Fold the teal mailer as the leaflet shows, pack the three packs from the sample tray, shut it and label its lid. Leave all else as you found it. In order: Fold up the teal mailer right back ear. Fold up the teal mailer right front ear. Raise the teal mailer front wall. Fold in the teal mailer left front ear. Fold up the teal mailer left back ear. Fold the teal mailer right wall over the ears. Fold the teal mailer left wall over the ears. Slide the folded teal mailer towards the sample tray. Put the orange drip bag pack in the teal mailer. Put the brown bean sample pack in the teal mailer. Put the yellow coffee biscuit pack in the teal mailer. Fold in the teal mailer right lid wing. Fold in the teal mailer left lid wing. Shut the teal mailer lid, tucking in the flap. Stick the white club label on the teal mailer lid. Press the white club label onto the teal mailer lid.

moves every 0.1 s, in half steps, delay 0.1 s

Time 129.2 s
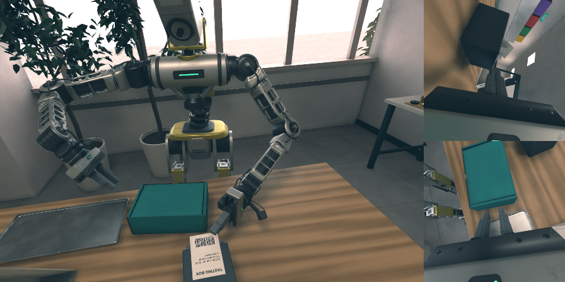C529 R415610383559581499499500400020e351550446 L493627347441507419502401490000e570597442

L498500496e513476472
L498490496e509484484
L498472496
L498448493500500500500
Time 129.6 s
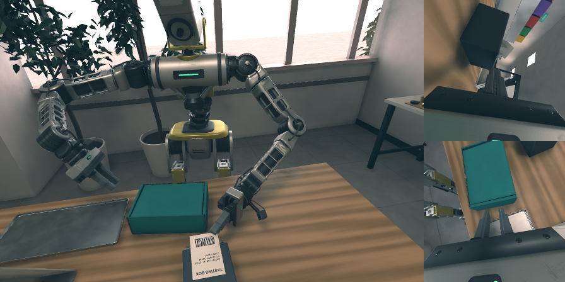C529 R415610383559581499499500400020e351550446 L493627347442508419502401490000e572594439

L498430496
L498416506e531466491
L498412513e544440473
L480438537503504502500e535450479
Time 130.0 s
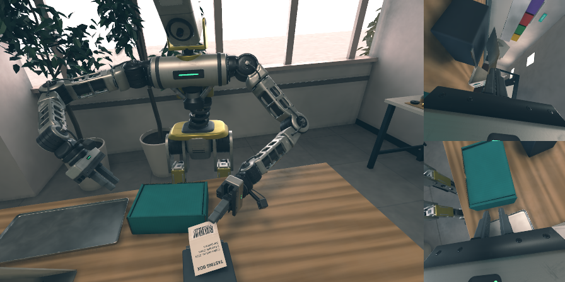C529 R415610383559581499499500400020e351550446 L492612347442507419502401490000e576591439

L453480575508508506500e515480496
L435504599510510507500
L432508604511512505500
L429508604511512505500
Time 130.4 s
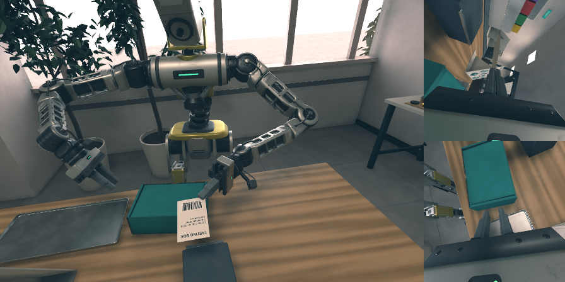C529 R415610383559581499499500400020e351550446 L482605364437510423504401484000e580586438

L430508603510512507500
L430510603511512508500
L432508604511512508500e471532509
L449504577508510506500e476524505
